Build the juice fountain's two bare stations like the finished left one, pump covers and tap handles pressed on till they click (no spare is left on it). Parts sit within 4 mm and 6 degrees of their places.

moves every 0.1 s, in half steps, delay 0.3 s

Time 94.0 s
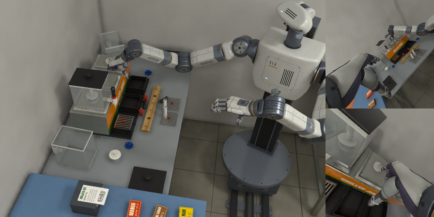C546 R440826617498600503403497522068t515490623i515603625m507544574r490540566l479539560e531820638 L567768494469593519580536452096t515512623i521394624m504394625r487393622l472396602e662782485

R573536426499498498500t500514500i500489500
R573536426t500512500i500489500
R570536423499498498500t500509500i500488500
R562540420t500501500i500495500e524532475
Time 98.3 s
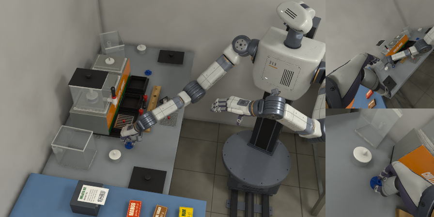C546 R458878541500600500402500520007t515530624i516561625m506544574r490540566l478539559e544833593 L567768494469593519580536452096t515512623i521394624m504394625r487393622l472396602e662782485

R500464500t501510497m500500497l501500498
R500468500i501491497m500500497r500500497l501501498
R500480500t501511497m500500497r500500497l500501498
Ri501490497m500500497l500500498
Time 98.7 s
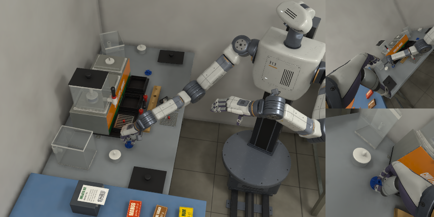C546 R458875541500600500402500520005t515531624i516559625m506544570r490540562l479539556e544833593 L567768494469593519580536452096t515512623i521394624m504394625r487393622l472396602e662782485

Ri502490497m500500497r500501497l500500498
Ri502489497m500500497l500501498
Rt501511497
R502492508m500501498r499501499
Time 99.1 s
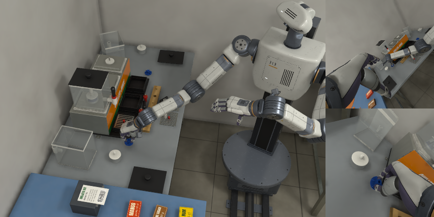C546 R458871541500600500402500520005t515532624i516559625m507544567r490540559l479540553e543832593 L567768494469593519580536452096t515512623i521394624m504394625r487393622l472396602e662782485

R505476524t502512497l500501499
R506456546i502488496r499501499
R507442567r500502499e492514562
R506436583t501513496e489512574
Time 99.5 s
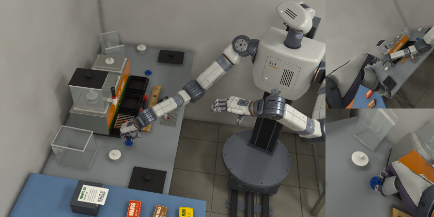C546 R458870541500600500402500520005t515532624i516559626m507544564r490541557l479541552e543832594 L567768494469593519580536452096t515512623i521394624m504394625r487393622l472396602e662782485

R506438592e490508578
R502446598499498498500e494506576
R499456605
R493462607
